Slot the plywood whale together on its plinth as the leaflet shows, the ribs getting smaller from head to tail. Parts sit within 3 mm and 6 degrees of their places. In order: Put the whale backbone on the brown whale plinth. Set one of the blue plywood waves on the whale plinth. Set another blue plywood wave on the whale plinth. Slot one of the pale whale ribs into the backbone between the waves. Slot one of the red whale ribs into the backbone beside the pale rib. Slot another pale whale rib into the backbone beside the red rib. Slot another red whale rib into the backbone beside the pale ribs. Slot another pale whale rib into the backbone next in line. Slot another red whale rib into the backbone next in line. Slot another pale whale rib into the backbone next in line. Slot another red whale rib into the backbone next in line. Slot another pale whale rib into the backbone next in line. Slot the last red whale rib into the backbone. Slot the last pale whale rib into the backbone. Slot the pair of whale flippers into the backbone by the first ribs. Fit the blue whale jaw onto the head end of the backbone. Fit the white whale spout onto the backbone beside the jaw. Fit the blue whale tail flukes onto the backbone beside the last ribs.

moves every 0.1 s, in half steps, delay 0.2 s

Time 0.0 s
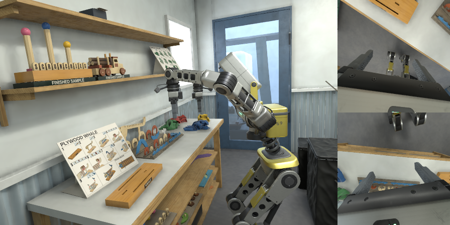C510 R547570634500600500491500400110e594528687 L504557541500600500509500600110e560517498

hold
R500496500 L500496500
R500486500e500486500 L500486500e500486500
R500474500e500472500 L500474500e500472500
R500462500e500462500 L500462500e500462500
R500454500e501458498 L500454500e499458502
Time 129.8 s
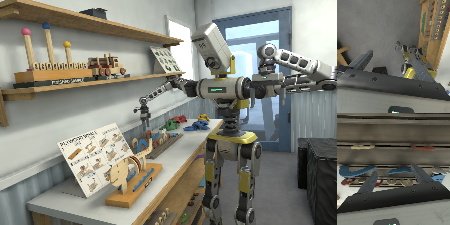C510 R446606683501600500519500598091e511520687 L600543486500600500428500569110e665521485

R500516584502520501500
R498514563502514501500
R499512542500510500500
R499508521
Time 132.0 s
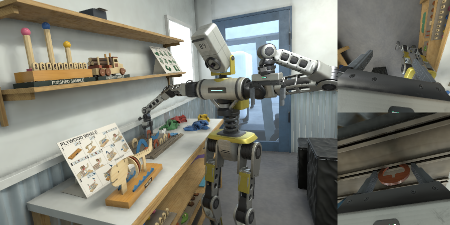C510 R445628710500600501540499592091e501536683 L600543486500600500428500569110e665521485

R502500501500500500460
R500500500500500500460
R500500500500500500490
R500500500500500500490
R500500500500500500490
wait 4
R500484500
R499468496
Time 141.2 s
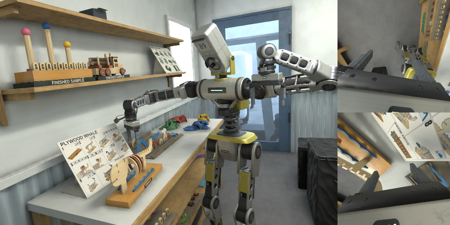C510 R439597570500600500442500581086e463541635 L600543486500600500428500569110e665521485

R481516609502536501500
R481516609502536501500
R481518608501536498500
R481518608501536498500
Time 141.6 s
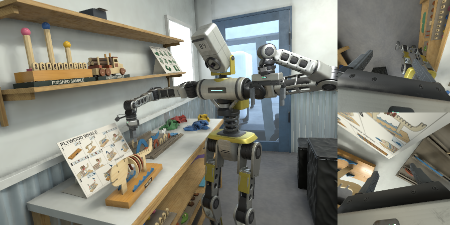C510 R434600594499600501466499594086e470537654 L600543486500600500428500569110e665521485

R481520609500536500500
R481520609500536500500
R481520608500536500500
R480520607500534500500
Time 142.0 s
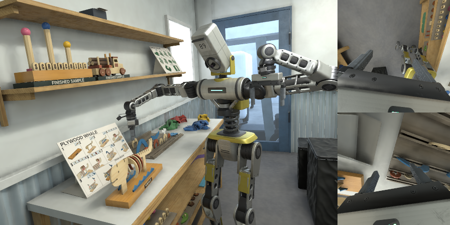C510 R430604618500600500493500600086e479532666 L600543486500600500428500569110e665521485

R479520609500534500500
R481520608500536500500
R484520600500534500500e515496513
R485518585500528500500e508502507
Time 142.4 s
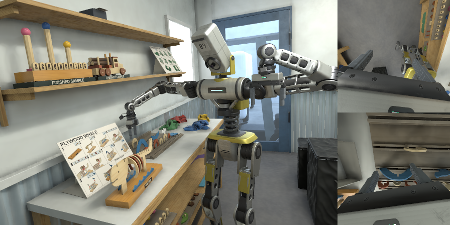C510 R426609641500600500520500598086e485527672 L600543486500600500428500569110e665521485

R488516563502520501500e503504503
R492514544502514501500
R496506520
hold
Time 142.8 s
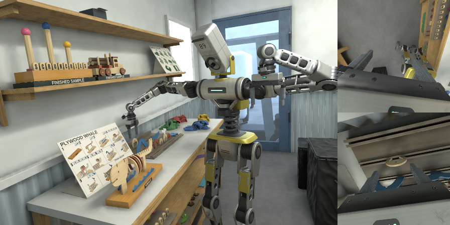C510 R423612658500600500538500592086e486527674 L600543486500600500428500569110e665521485

R500500500
hold
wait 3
R503516499500502500500
R504534499
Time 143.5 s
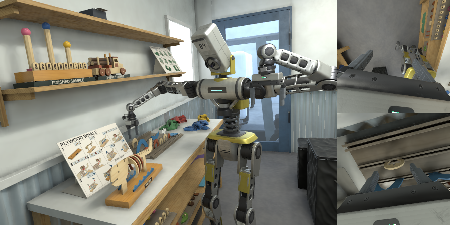C510 R423613660500600500540500592086e486527674 L600543486500600500428500569110e665521485

R503554499
R500564500
R500558500
R500542500
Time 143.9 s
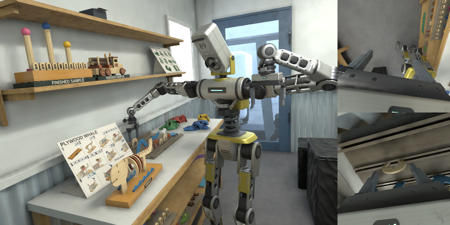C510 R423622659500600500540500591086e484528672 L600543486500600500428500569110e665521485

R500522500
hold
hold
R500498500500500500460
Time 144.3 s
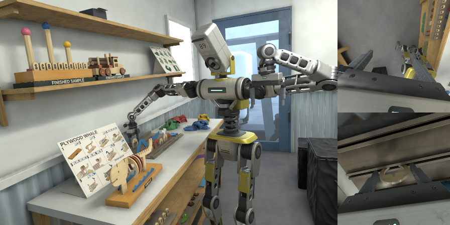C510 R423629660500600500540500591086e481532668 L600543486500600500428500569110e665521485

R500500500500500500460
R500500500500500500460
R500500500500500500490
R500500500500500500490
R500500500500500500490
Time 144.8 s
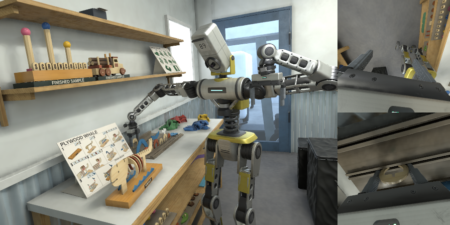C510 R423629660500600500540500591074e481532668 L600543486500600500428500569110e665521485

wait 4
R500484500
R499468496
R503452478500494500500
R508444456500484500500
R514444433500476500500
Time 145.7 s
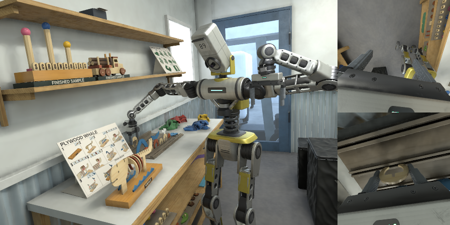C510 R423625659500600500540500592074e482530670 L600543486500600500428500569110e665521485

R517446415500472500500
R517446409500470500500
R516448406498468499500
R519452405499468497500
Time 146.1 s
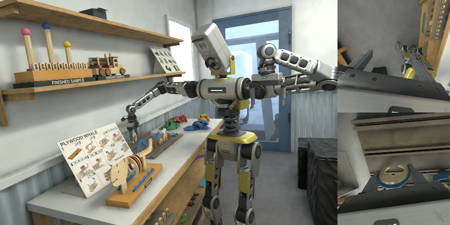C510 R427612643499600501522499597074e485527672 L600543486500600500428500569110e665521485

R519458403501466498500
R518466401500466500500
R519474397500466500500
R519480397500464500500
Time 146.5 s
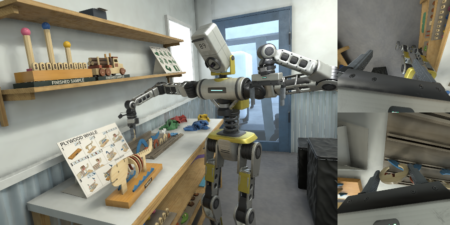C510 R430602623500600501498499600074e483528670 L600543486500600500428500569110e665521485

R520482395500464500500
R520482395499464497500
R520482395499464497500e460522436
R519482397500466500500e462516431
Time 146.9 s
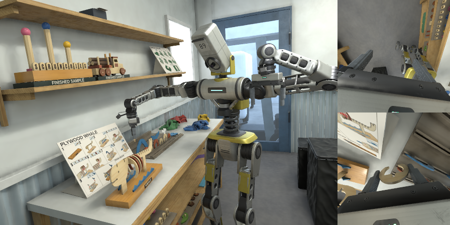C510 R435598600500600501471499596074e475534661 L600543486500600500428500569110e665521485

R519482397499466502500e464516423
R519482397500464500500e469514422
R519482397500464500500
R520480395500464500500
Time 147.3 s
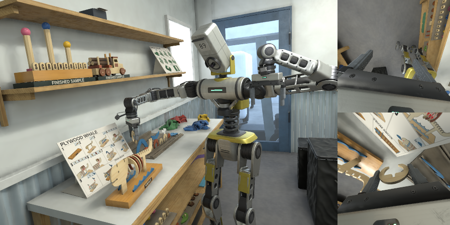C510 R439594577500600501447500585074e467538646 L600543486500600500428500569110e665521485

R520480395500464500500
R519482397500466500500
R519482397500466500500
R520484395498464499500
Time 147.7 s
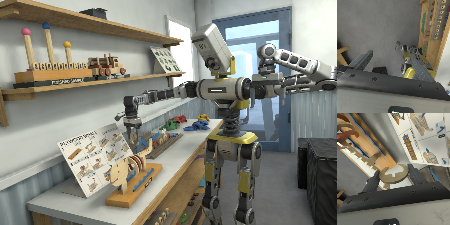C510 R443590555500600501426499567074e461540626 L600543486500600500428500569110e665521485

R519486397497464501500
R519490405499468502500
R514492418499472502500
R510504444500480500500
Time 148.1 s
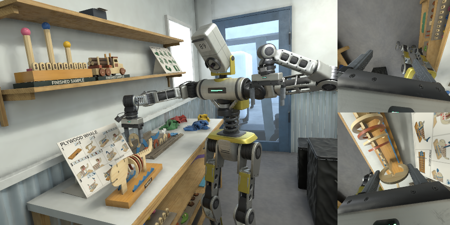C510 R448586532500600501411500545074e462539605 L600543486500600500428500569110e665521485

R506512468500490500500
R502512486500496500500
hold
hold
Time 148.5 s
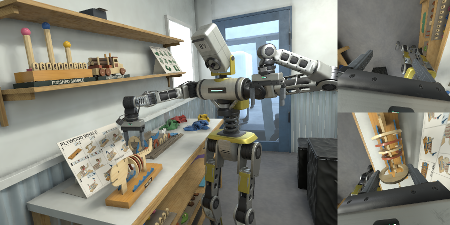C510 R450587521500600501406499534074e465539591 L600543486500600500428500569110e665521485

hold
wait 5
R500514500498500499500
R502530501
R501546503499498497500
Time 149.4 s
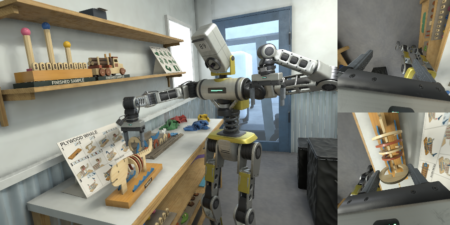C510 R450588521500600501406500533074e466539591 L600543486500600500428500569110e665521485

R501556503
R500554500
R501544498
R500532500
